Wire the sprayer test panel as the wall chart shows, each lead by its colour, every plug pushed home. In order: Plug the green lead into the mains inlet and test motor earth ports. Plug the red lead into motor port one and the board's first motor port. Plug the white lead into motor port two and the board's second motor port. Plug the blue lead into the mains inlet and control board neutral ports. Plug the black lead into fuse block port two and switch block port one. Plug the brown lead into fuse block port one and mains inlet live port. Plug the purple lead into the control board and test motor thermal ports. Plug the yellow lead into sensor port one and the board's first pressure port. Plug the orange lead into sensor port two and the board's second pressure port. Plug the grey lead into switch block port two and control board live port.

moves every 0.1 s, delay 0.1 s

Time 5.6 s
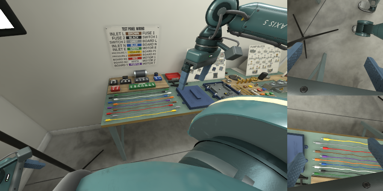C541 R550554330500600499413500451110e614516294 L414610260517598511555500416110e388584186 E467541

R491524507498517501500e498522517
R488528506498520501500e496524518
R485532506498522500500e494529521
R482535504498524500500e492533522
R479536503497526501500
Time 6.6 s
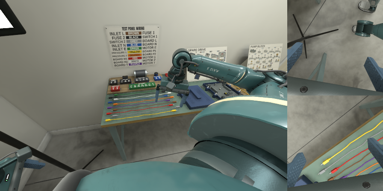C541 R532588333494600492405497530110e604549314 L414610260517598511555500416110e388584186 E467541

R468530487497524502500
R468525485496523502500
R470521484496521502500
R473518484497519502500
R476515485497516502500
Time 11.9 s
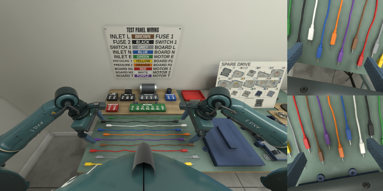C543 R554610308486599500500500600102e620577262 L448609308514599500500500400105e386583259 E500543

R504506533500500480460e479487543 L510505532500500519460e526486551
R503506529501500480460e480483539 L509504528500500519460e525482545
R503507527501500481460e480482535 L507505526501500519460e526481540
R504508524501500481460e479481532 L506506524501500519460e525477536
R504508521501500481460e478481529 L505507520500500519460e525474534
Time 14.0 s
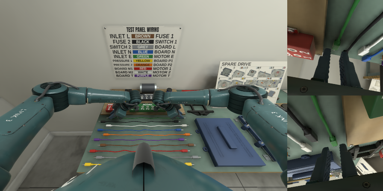C543 R561621333571570499501500600017e585556304 L452621333429571499501500400017e425555307 E500543

R502509500e498498501 L498508500e503497501
R501506500e498497501 L500506500e503497501
Re499498501 L500504500e502499501
R500501500
L500501500
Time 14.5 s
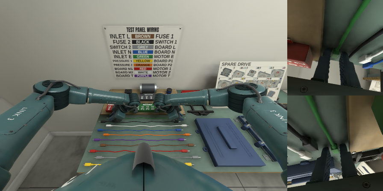C543 R562625333571570499501500600017e584555305 L450625333429571499501500400017e426554307 E500543

R500500500499501501482 L500501500500500500483
hold
R500500500500500500500
hold
R500499500 L500499499
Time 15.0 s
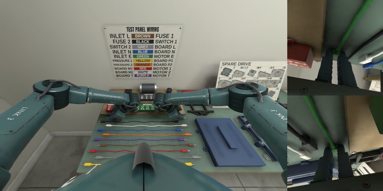C543 R562625333570571498502500600010e584554305 L450625333429571500501500400010e426554307 E500543

R498489502500500501500e499485503 L500489501500500499500e499485502
R496476505500500503500e498469506 L501476504500499497500e498469503
R489467512501501508500e497458505 L503468508501499492500e491462502
R484466516501502513500e500461502 L504466511502498487500e481468497
R482471517502503516500e503479500 L503472513502497483500e475478493
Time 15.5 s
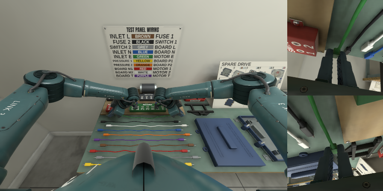C543 R560617336566575499502499600010e584544306 L451616335433574500501501400010e425544308 E500543

R484479517502503517500e512485495 L503479513502497482500
R485484516502502518500e512490495 L504483513502498482500
R483484517503502519500e512493495 L504484513502498482500
R482486517503502518500e510499496 L504486514503497482500
R481488517502502518500 L505489515503497482500
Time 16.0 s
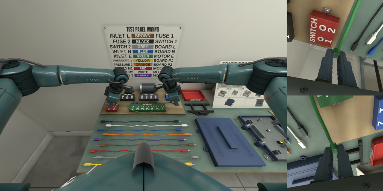C543 R551605345539592500507497600010e589535304 L453604341460592500506503400010e412536304 E500543

R480491517502502518500 L506491516503498482500e481507490
R479492517503502518500e507509497 L506492517503498482500
R478493517503502518500 L507493517502498482500
R477494517502502518500 L509494517502498482500
R476496517502502518500 L509497518503497482500
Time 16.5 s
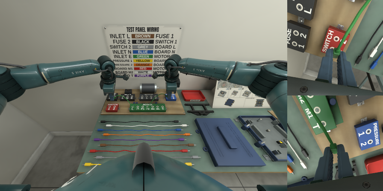C543 R540600354507600504513495599010e592538303 L456599350493600504512505401010e403538299 E500543

R475498516502502519500 L510498518503497482500
R475500514503502519500 L510500518503498482500
R475500514503502518500 L512500518503498482500
R475501513502502518500 L512502517503497482500
R474503513502502518500 L512503517502497482500
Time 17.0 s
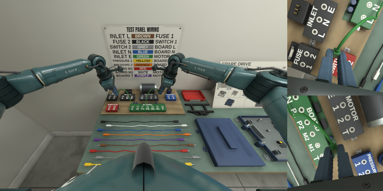C543 R527599362474596509518496598010e592544303 L462598359525596509518504402010e399543296 E500543

R474504512503503519500 L513505516502498482500
R474505512503503519500 L515506516503498482500
R475509512502502518500 L516509516503497482500
R474512511502502517500 L516513516503497483500
R477516509502502515500 L515517512503498485500
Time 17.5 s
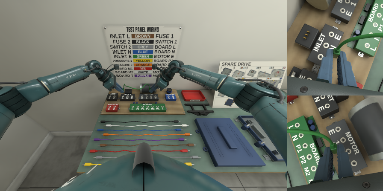C543 R513602369445582514523499597010e590554303 L469601368555582515524502403010e400553296 E500543

R481516506502502512500 L515518508502498488500
R481512505502501507500 L518512506501499493500
R479506505 L521506505
R485502503 L515501504
hold
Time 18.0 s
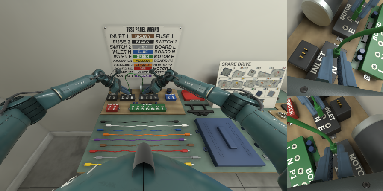C543 R502608373431571518526500597010e583563303 L479608373568571518526500403010e406562297 E500543

hold
hold
hold
hold
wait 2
R502503503 L502503501
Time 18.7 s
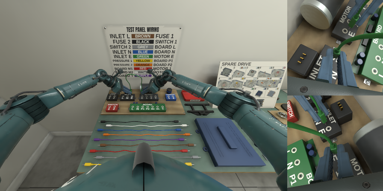C543 R501608373432571518526500597010e582563303 L480608373568571518526500403010e407562297 E500543

R503506505500500501500 L503505501
R502507504 L503506501
R501507502 L500505500
R500506501 L500505500
R500507500 L499506500
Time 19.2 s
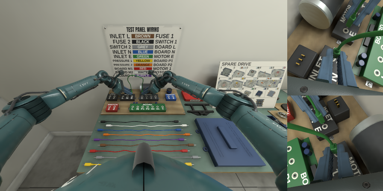C543 R502612375431570518526500597010e581565303 L481610374568571518526500403010e408563298 E500543

R500509500 L500510500
R500512500 L500513500
R500510500500500499500 L500510499500500501500
hold
R501504500499500499500
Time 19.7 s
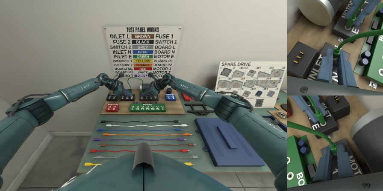C543 R501615375431570519526500597010e580567303 L481614374568570519526501404010e409565298 E500543

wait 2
R500508500 L500509500
R500513500499500498500 L500513500499500502500
R500515500 L500515500
R500516500 L500516500
R500515500 L500515500
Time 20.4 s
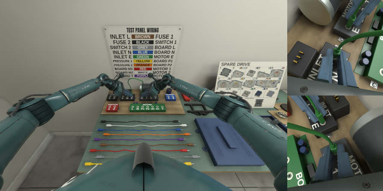C543 R501616375431570519526500597010e579567303 L481615375568571520527501404010e409565298 E500543

R500511500 L500511500
R500506500499500499500 L500506500
R500501500 L500501500499500501500
R500500500 L500500500499500500500
R500499500500500500500 L500499500
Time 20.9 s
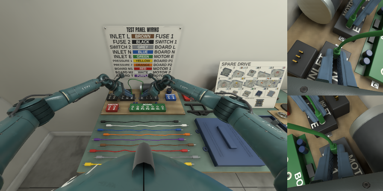C543 R501616375431570518526500597010e579567302 L481615374568571519526500404010e409565297 E500543

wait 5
R500498500
hold
hold
R500498500500500500510 L500500500500500500510
R500499500500500500507 L500500500500500500507
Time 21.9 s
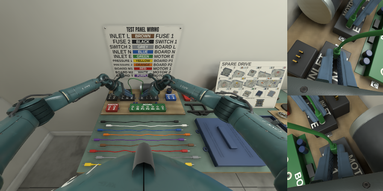C543 R501617374431570518526500597010e579567302 L481615374568571518526500404010e409565297 E500543

hold
hold
R503498499 L497498499
R508492497 L492492497
R512487497500500498500 L488486497500500501500
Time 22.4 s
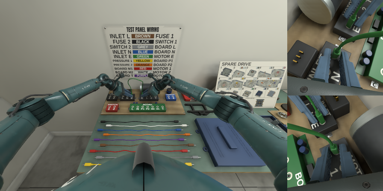C543 R502616374431570518526500597017e580567302 L480615374568571518526500404017e409565297 E500543

R513484496500499496500 L486483496500501504500
R516482491499498492500 L485482491499501508500
R521480482498498488500 L482480482498502512500
R522482474498498485500 L482481475498502515500
R520488471498497482500 L484487471497503517500
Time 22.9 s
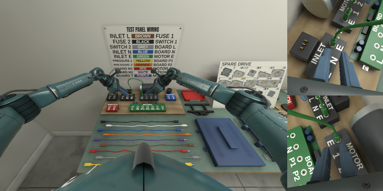C543 R510607370439578516524499597017e588559302 L473606369560578517525501403017e401557295 E500543

R517493470498497481500 L486493470497503518500e490475498
R516496469498497481500e509475499 L487495470497503519500e492476498
R517497467498497481500 L488496468497503519500
R517498467498497481500 L489497467497503518500
R517499466497497481500 L488499466497502518500
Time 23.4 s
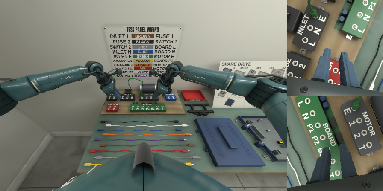C543 R519602354467594511518495598017e595546301 L465601353532594511519505402017e395545293 E500543

R517500464497497481500 L488500464497502519500
R517501461498497481500 L488501462497503519500
R518503460498497481500 L488502461497503519500
R518504460497497481500 L488504460497503518500
R517505460497497481500 L488506460497503518500
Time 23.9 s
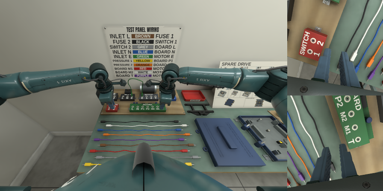C543 R528602334501600507511493599017e596539301 L458602334498600506513506401017e394539293 E500543

R517506460498497481500 L489507461497502519500
R517508461498498481500 L489508462497502519500
R516509462497497481500 L489509463497502518500e514499510
R515509464497497481500e479497509 L490510464496503518500e520498514
R514510465497497481500e474492510 L490510466497503519500e524493517
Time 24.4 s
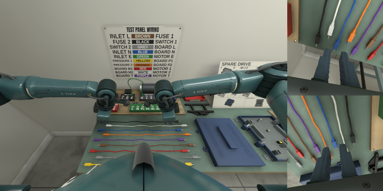C543 R537606313535594504504495600017e590537304 L452606313465594502507505400017e399539296 E500543

R515511467498498481500e466486511 L490511467497502519500e531490518
R516512466498498482500e466490510 L489512466497502518500e533493517
R517514464498498483500 L488515463497502517500e531506515
R516517465498498486500 L489518465497502513500e530509512
R512520472498499491500 L492520472498501509500e525510510
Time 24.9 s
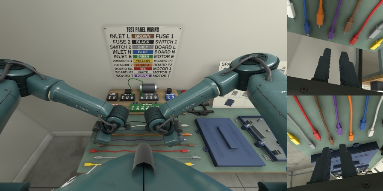C543 R545612295564577503498498600017e574535309 L446612295436577501501502400017e414537305 E500543

R508516483499499495500 L495515483499500505500
R503508493 L498508493
hold
hold
L500500500
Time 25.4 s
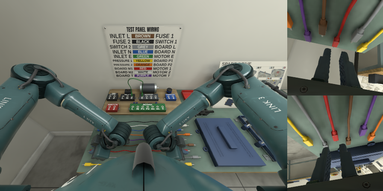C543 R549618286571571503496500600017e569541310 L443618286429571500500500400017e421540307 E500543

R500500500
hold
R500501500
hold
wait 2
R503506502500503500500 L496506501
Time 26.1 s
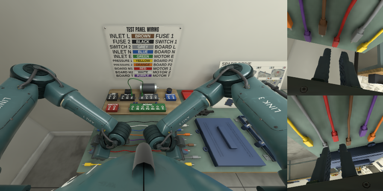C543 R549618286571571503496500600017e569542310 L443618286430571500500500400017e421540307 E500543

R506512504500506500500 L492511501
R506514504 L492513501
R504512502 L495511500
R502509500 L498509500
R500506499 L499506500
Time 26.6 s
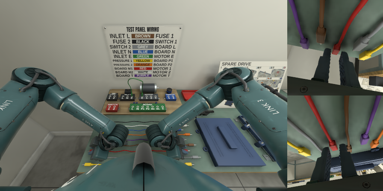C543 R551624288571571499501500600017e571544309 L440623287429571500500500400017e420543307 E500543

R500503500 L500503500
L500501500
hold
R500500500500500500483 L500500500500500501483
hold
L500500500500500500500
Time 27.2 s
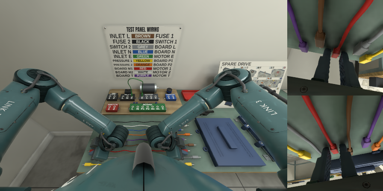C543 R551625288571571499501500600016e571545309 L440625287429571500500500400016e420544307 E500543

hold
R500498500 L501498501
R500488501500501501500 L504488505501500499500
R499476502501501502500 L508477511502499498500
R499470504502502505500 L515469522503496496500
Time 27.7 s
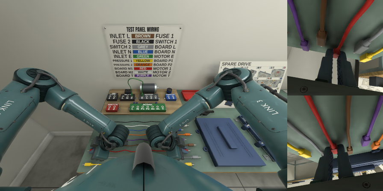C543 R551623288570571499502500600009e572544309 L441623288430571500500500400010e420543307 E500543

R499470506503503508500 L520468531505494493500
R498473507504505511500 L524469535508492491500
R497477508505505512500 L524473534509491489500
R497481509505506513500 L524475533510491488500
R496484510506506514500 L523477533510491487500
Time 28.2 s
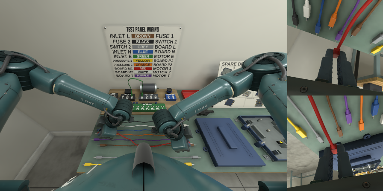C543 R550608291558582500508494599009e584531306 L451607303440580501513510401010e417530305 E500543

R496486512506506515500 L523479531510490487500
R495488514506506515500 L523480529510490487500
R495490515506506515500 L524481529511490487500
R494492516506506514500 L525483528511490487500
R493493518506506514500 L526485527511490487500e503493500
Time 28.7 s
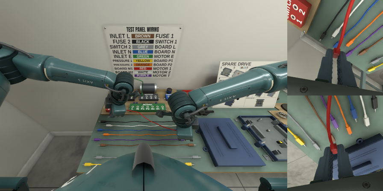C543 R548601298534594505522487597009e600526297 L464595319460591508534522409010e415524303 E500543

R493494520506506515500 L525487526510490487500e503494500
R492496521506506515500 L526488525510490486500
R492498522506506515500e518503485 L526489523510490486500
R492498523506506515500 L526490522511490487500
R492499524506506515500 L525492522511490487500
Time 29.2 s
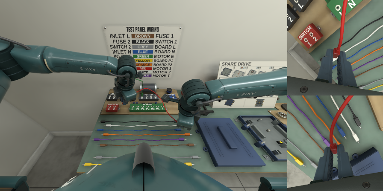C543 R544598308509599513537484592009e611528289 L478588332481596520557527422010e416522304 E500543

R491500524506506515500 L525493520510490487500
R491501524507506515500 L524495519510490487500
R491502525507506515500 L523497518511490487500
R491503525506506515500 L521498517511490487500
R491503526506506515500 L520500517510491487500
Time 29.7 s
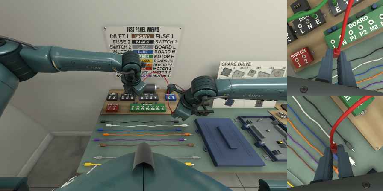C543 R540599321485596525551486585009e618533283 L491585343498593536576525440010e419524305 E500543

R491503526506506515500 L518503516510491486500
R491505526506506515500e505511495 L516507515510490486500
R490506525506506516500e504510497 L514510515511490487500
R489509525506506515500 L512514517510490487500
R489511525506506515500 L510519518510490487500
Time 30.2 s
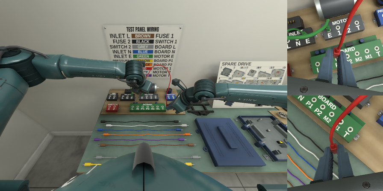C543 R535601335463585538563493577009e620539280 L500587352512583554590514459010e421530307 E500543

R489514521506505514500 L508528521510491488500e504526503
R490515516505504512500e499512501 L507534524509492490500e507529502
R493512509503503508500e497514501 L506537526505495494500e512527503
R495508506 L506535526
R491505509 L507523526
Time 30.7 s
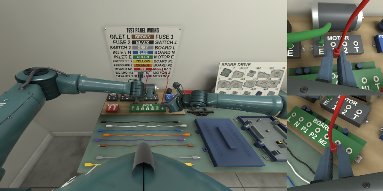C543 R531609345450571549570500571009e619547281 L505603364517571568597500475010e425544308 E500543

R486502513 L506509524
R489502509 L503502515
hold
hold
R500499500
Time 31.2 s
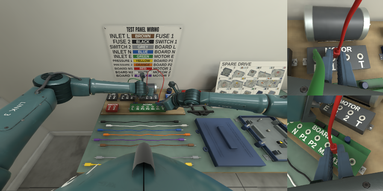C543 R526610350450571549571501571009e615549285 L507608373518571568597500475010e431548309 E500543

hold
hold
R500500500
L499500500
hold
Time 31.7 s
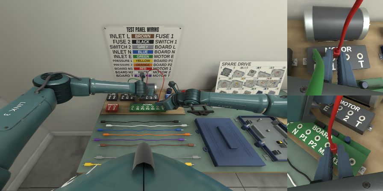C543 R526610350450571550571501571009e615549285 L507608373518571568597500475010e430548309 E500543

hold
hold
R501502502501500500500 L500504500
R501504503 L500507501
R500504503 L500506501500500499500
R500503501 L500503501
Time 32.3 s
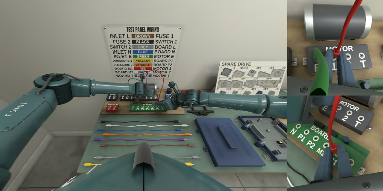C543 R527611350450570550571500571009e615550285 L507610373518571568597500475010e430549309 E500543

R500504500 L500503500
R500506500 L500505500
R500510500 L500510500
R500512500 L500512500
R501509500 L499510499
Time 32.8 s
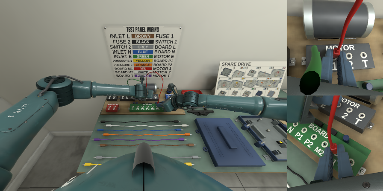C543 R526614351449570550570500571009e614552286 L507613374518571568597499475010e431551309 E500543

hold
R500504500499500499500
hold
hold
R500508500 L500509500498500501500
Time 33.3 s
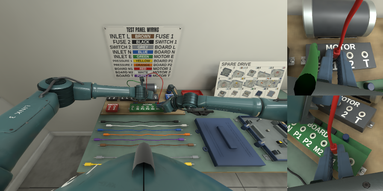C543 R526615351450570551571500571009e614553286 L507614374519570569597499475010e431552309 E500543

R500513500499500499500 L500513500
R500515500498500499500 L500515500
R500516500 L500517500497501501500
hold
L500512499
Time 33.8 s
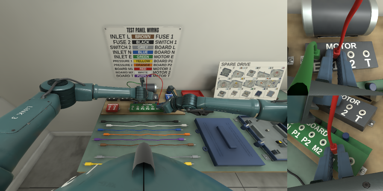C543 R527617352449570551570499571010e614554286 L507616375518570569597500475010e432554309 E500543

R500506500498500499500e498497503 L500507500498500500500e502496501
R500501500 L500501500e500495501
R500499500499500500500 L500500500
hold
L500500500500500500500
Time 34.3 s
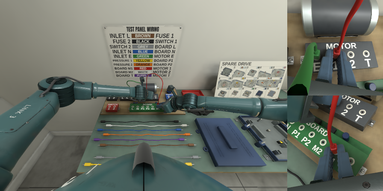C543 R527616350450570550570500571009e614553286 L507615374518571568597499475010e431552308 E500543

hold
hold
R500499500500500500510 L500500500500500500510
R500500500500500500507 L500500500500500500507
hold
hold
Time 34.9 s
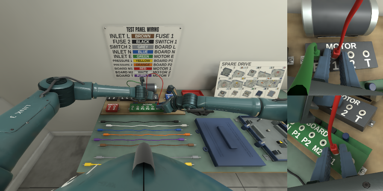C543 R526616351450570550570500571016e614553286 L507615374518571568597499475017e431552309 E500543

R501500499 L500500499
R504495496 L498495494
R508489493 L497488489
R509487492 L495479483
R508488491 L495471478
R506491494499499497500 L494465475498502503500e486474499
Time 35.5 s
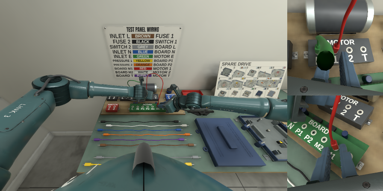C543 R529612348450570550571500571016e617551283 L506610369518571568597500474017e428549308 E500543

R505492496498498493500 L493462473496504506500e488467499
R508489492496496490500 L493464474493507509500
R513484488495495487500 L493469476491508511500
R514486489494494486500 L493476480490509512500
R511492490494494485500 L493484485490510513500
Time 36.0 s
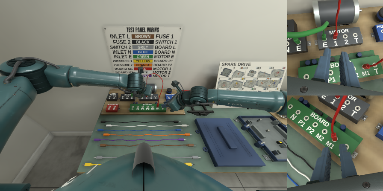C543 R534606344457579544566494575016e619543282 L502592356515578560594508466017e422535307 E500543

R509496492494494485500 L491491488490510513500
R509496492494494485500 L490495487490510513500
R510497492494495485500 L487497487490510513500
R509498492494495485500e490485510 L486500487490510513500
R509499492494494485500 L484502487490510513500
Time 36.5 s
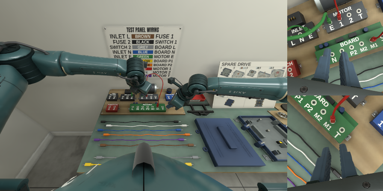C543 R539603339476592531555487582016e615536286 L497587348505590543582521446017e422526306 E500543

R509499492494494485500 L483504487490510513500
R510500492494494485500 L481506487490509513500
R510501492494494485500 L481508487490509513500
R510502492494495486500 L480509487490510513500
R510503491494495486500 L480509487490510513500
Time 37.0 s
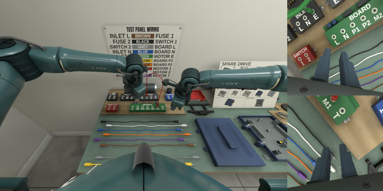C543 R543602334499598518541484590016e608529292 L488589341489596526564527428017e422524306 E500543

R510504491495494485500 L480510487490510513500
R510504492495494485500 L480512487490510513500
R509505492494494485500 L479513487490509513500
R509506492494494485500 L480513487490509513500
R509507492494494485500 L481514488490510513500
